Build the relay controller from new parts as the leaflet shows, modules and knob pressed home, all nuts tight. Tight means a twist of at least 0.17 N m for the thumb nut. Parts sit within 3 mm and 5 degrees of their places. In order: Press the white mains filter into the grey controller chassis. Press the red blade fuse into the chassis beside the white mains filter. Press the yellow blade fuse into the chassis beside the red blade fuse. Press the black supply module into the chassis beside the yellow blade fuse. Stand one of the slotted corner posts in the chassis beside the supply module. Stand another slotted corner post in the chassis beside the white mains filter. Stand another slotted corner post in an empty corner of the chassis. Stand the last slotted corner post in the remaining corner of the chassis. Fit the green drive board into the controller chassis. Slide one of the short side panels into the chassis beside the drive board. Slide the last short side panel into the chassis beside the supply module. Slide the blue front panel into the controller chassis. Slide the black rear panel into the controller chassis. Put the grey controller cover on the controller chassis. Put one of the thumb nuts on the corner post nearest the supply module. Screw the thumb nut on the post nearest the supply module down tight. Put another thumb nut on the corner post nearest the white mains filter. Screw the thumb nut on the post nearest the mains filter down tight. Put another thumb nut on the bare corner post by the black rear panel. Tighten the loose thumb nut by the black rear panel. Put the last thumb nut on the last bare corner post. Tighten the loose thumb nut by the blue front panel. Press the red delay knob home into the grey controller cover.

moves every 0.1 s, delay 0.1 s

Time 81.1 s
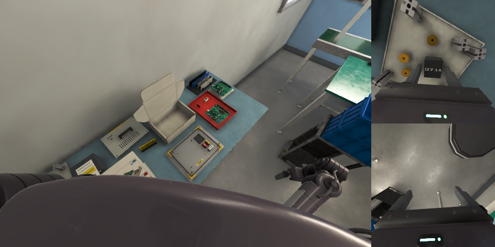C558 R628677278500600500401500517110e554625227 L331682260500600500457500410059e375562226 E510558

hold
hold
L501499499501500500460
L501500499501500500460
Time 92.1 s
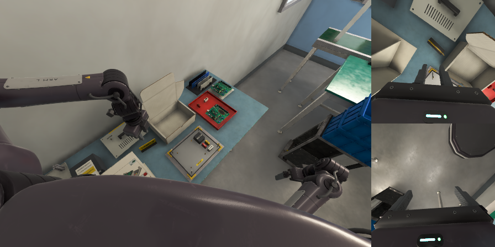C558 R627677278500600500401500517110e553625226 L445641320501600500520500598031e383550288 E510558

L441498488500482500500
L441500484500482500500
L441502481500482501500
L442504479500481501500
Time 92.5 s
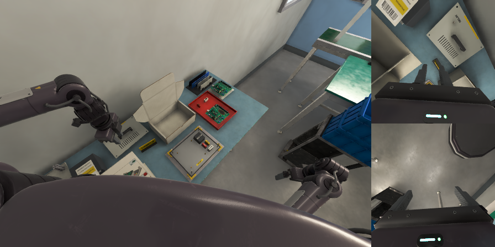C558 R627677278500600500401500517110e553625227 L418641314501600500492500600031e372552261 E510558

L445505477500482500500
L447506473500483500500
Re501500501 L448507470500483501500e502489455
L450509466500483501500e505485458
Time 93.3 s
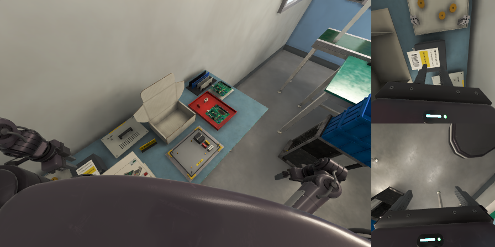C558 R627678278500600500401500517110e553625227 L374651285501600500445501583031e376547220 E510558

L471511448500489501500e517495464
L478514448500491501500e517497469
L483519452500494500500e514499476
L490526466
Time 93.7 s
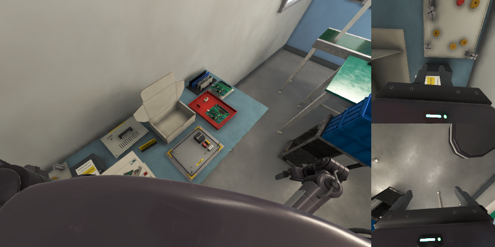C558 R627677279500600500401500517110e553625228 L363657263501600500434501575031e383545207 E510558

L495530481
L498524492
L499515497
hold
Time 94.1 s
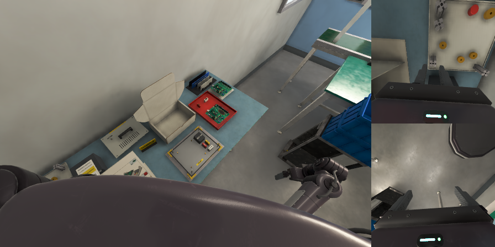C558 R627677278500600500401500517110e554625227 L362668258501600500433501575031e382548208 E510558

L501500499
hold
hold
hold
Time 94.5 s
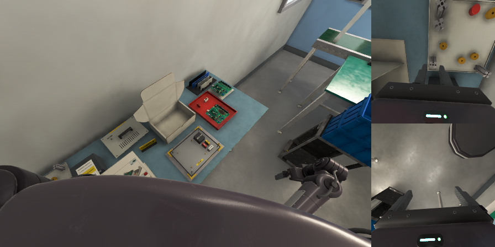C558 R627677279500600500401500517110e554625227 L362668258501600500433501575031e382548208 E510558

hold
L502500500
L503500500
hold
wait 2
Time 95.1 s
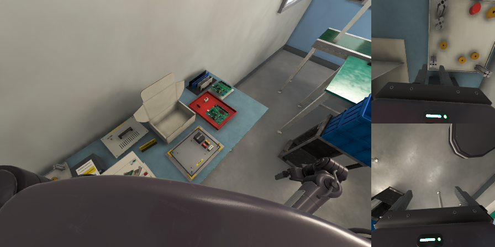C558 R627678279500600500401500517110e554625227 L362668258500600500433501575031e382548208 E510558

L501504499
L501510499
L500518499e497511504
L500523499
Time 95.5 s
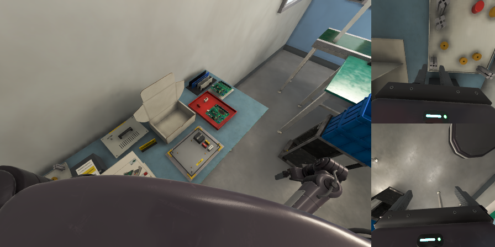C558 R627677279500600500401500517110e553625227 L362673258501600500433501575031e381550209 E510558

L500519499
L500512499
L501506499
hold
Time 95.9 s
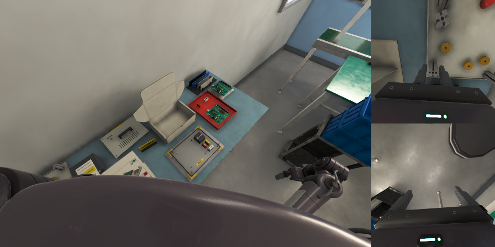C558 R627677279500600500401500517110e554625227 L362679258501600500433501575031e380553212 E510558

hold
L501499499501500501469
hold
L501499499500500500500
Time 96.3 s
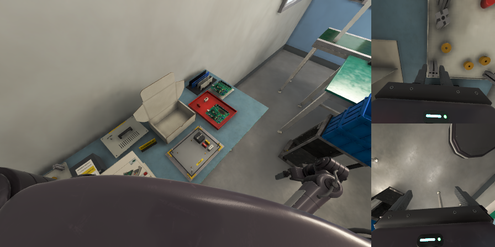C558 R627677279500600500401500517110e554625227 L362679258500600500433500575031e380553211 E510558

hold
hold
hold
hold
hold
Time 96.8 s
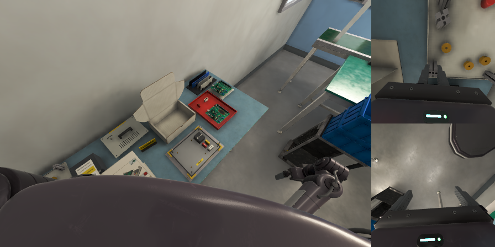C558 R627677279500600500401500517110e554625227 L362679258500600500433500575019e380553212 E510558

L500497499
L500495499
L501491499
L501486499
L501474500
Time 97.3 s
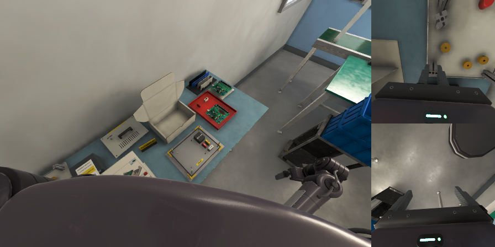C558 R627677279500600500401500517110e554625227 L362676258500600500433500575019e381551210 E510558

L503463502e508484487
L506457511e507486490
L509457524
L515467538
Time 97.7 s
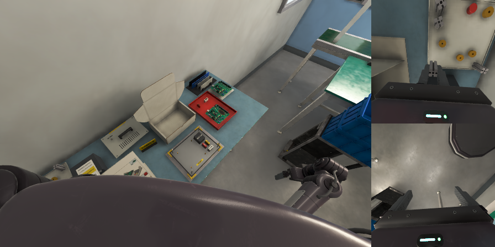C558 R627677279500600500401500517110e553626228 L363660262500600500433500575019e383545207 E510558

L520477549e485505526
L526484553e483511531
L531486550500499500500
L538486545
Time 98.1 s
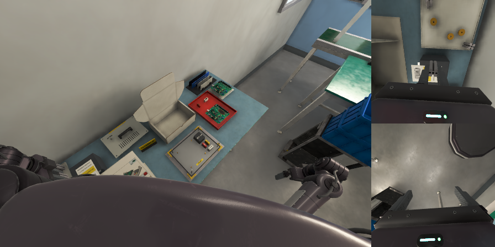C558 R627677278500600500401500517110e554625227 L373650283500600500433500574019e376547220 E510558

L543486540
L546487536
L548488534
L551490531
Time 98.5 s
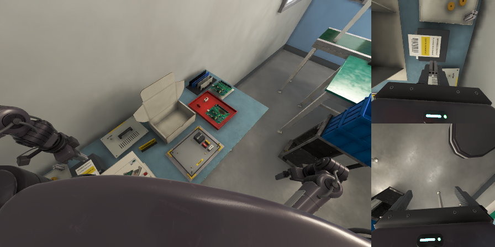C558 R627677278500600500401500517110e553625227 L392645301500600500433500574019e371549238 E510558

L553492528500499499500
L555493524
L557494521
L557496517
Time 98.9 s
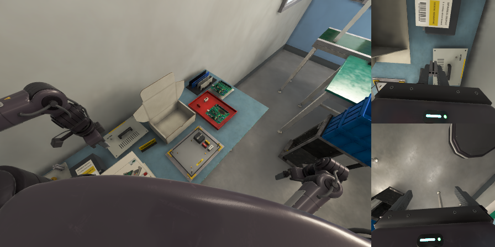C558 R627677278500600500401500517110e553625227 L415642313500600500432500574019e373551261 E510558

L558497515e518501559
L559499512e524499559
L560500511501499500500e531501558
L560502507e537498556
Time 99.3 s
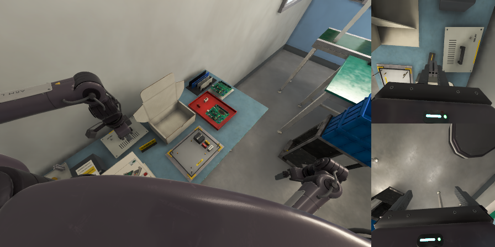C558 R627678278500600500401500517110e553626227 L441642320500600500432500573019e383552287 E510558

L561503505e543491554
Re501499500 L560504508e549490549
L558505511e551497542
L557504515e552502536
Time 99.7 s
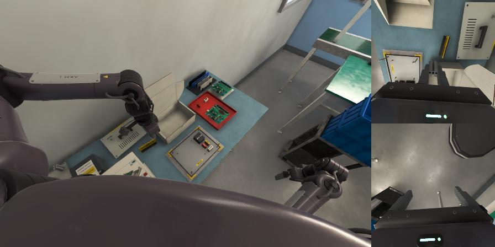C558 R627678278500600500401500517110e553626226 L467644324500600500432499573019e404550309 E510558

L557503519e555504530
L555504523500499499500e555504524
L552504527
L551503529e556497514
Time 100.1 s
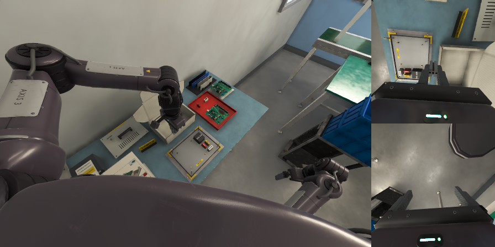C558 R627677278500600500401500517110e552625226 L492645333500600500431500572019e428551319 E510558

L550504530e560495508
L547507529e558503504
L541513525e552512498
L527522518e541517496
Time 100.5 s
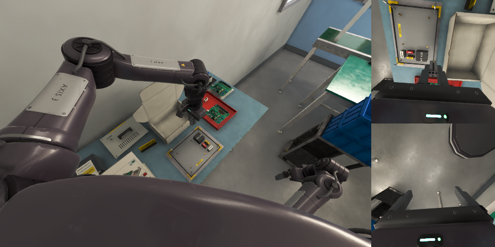C558 R627677278500600500401500517110e552625226 L514649346500600500431500572019e452552321 E510558

L514527510e528517495
L504523504
L500514500
L498506499
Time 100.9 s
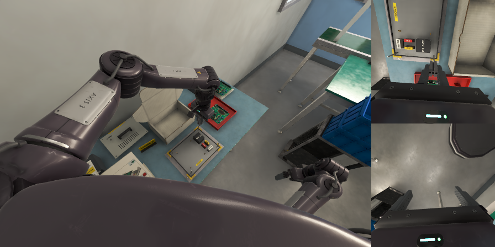C558 R627678278500600500401500517110e552625226 L520659351500600500431500572019e460558319 E510558

hold
hold
hold
hold
L497500498
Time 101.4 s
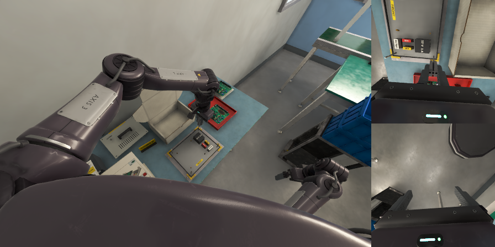C558 R627678278500600500401500517110e552625226 L520660351500600500431500572019e460558319 E510558

L496499498
hold
hold
hold
L499502500
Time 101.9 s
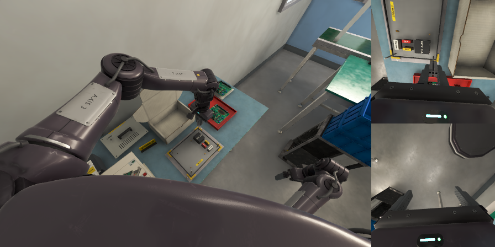C558 R627678278500600500401500517110e552625226 L520660350500600500431500572019e460558320 E510558

L499505500501501500500
L499507500
L499508499
L499510499
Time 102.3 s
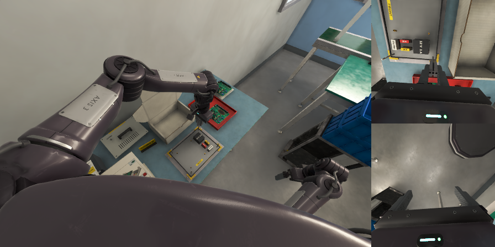C558 R627678278500600500401500517110e552625226 L520663351500600501432500573019e461560319 E510558

L499513499
L499520499
L498525499
L499523499
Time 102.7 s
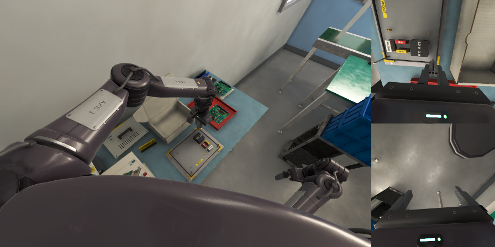C558 R627678278500600500401500517110e552625226 L520672351500600501432500573019e463566318 E510558

L499517499
L499512499
L499508499
hold
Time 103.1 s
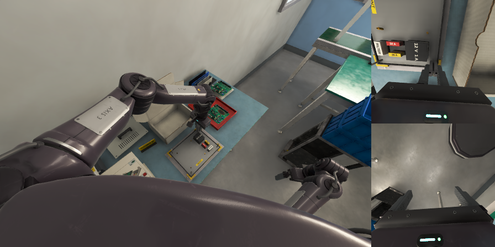C558 R627678278500600500401500517110e552625226 L520678351500600501432500573019e466570316 E510558

hold
hold
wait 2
L499500499500500500511
hold
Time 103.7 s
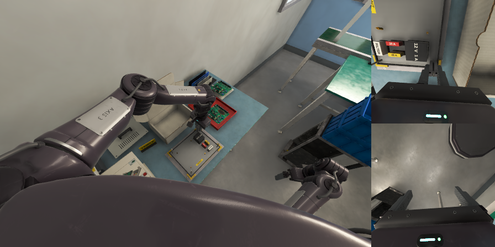C558 R627678278500600500401500517110e552625227 L520678351500600500431500573019e466570316 E510558

hold
hold
L498498499
L498494499
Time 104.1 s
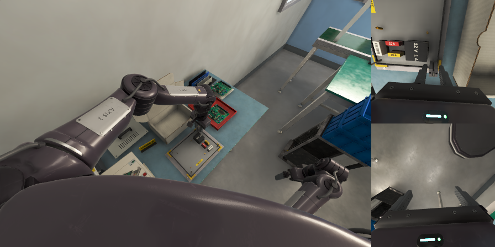C558 R627678278500600500401500517110e552625226 L520678351500600501431500573030e466570316 E510558

L499490499
L499482499
L497474498e492482506
L493463496
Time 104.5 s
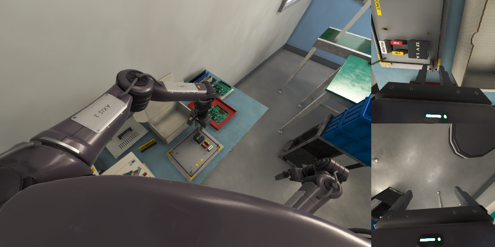C558 R627678278500600500401500517110e552625226 L520671351500600501432500573030e463565318 E510558

L486456491
L472461482
L458471474500499500500
L451479470500498500500e445483500
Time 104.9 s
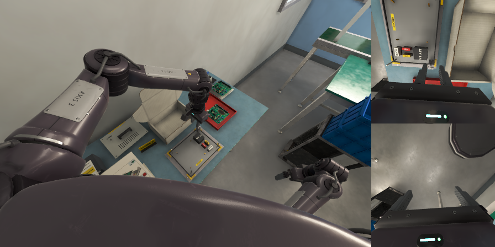C558 R626678278500600500401500517110e552625226 L508655344500600501431499572030e444555321 E510558

L448483468500498500500
L448485467499497500500
L447486469499497500500
L445486473499497500500
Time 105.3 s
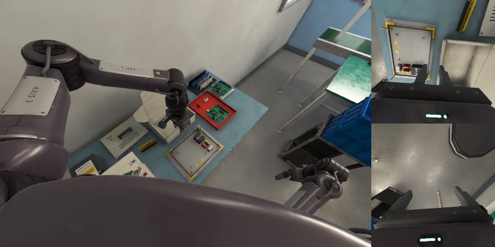C558 R627677278500600500401500517110e552625226 L486647330501600502428499570030e419549317 E510558

L444488476499496501500e447492474
L442490481499496501500e450491469
L440491486499496500500e449494461
L440493490500496500500
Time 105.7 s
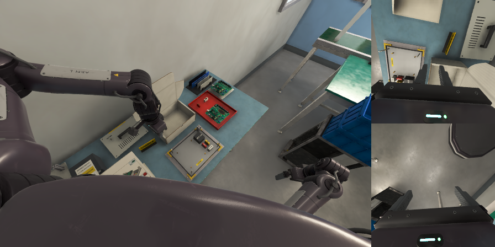C558 R627678278500600500401500517110e553625227 L461643322501600501424500565030e395546302 E510558

L439496491500495501500
L439496491500495501500
L440498488500496500500
L441500485500496500500
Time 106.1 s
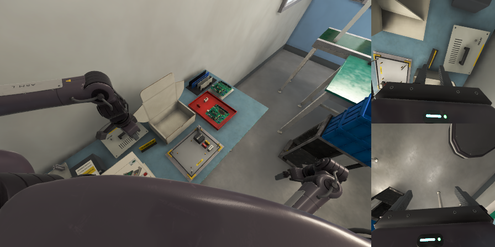C558 R627678278500600500401500517110e553625227 L434641318501600501420500560030e377549277 E510558

L441501483500495501500
L443502481500495501500
L444504478499495500500
L446506474500495500500e497497449
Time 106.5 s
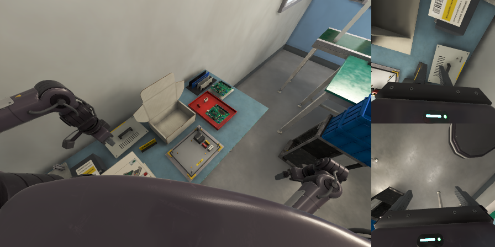C558 R627677278500600500401500517110e553625227 L409643310501600500416501554030e371554250 E510558

L446507471500495501500e501490453
L449508467500496501500e505490455
L452509465500496501500
L455511461500496501500
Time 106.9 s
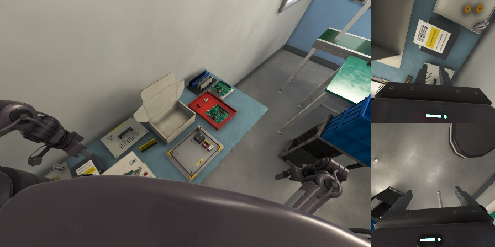C558 R627677278500600500401500517110e553625227 L385647297500600500412500548030e373550230 E510558

L457511458500496500500
L460509456500496500500e513495465
L461508454500496501500e514496468
L463507452500496501500e515492470
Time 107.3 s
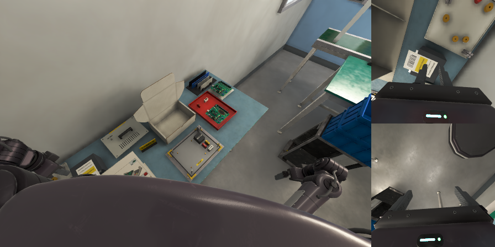C558 R627678278500600500401500517110e554625227 L367652278500600500410500543030e379547214 E510558

L465506450500497500500e515492474
L466505450500497500500e513489480
L466505450500497500500e508482491
L467509453e503479500
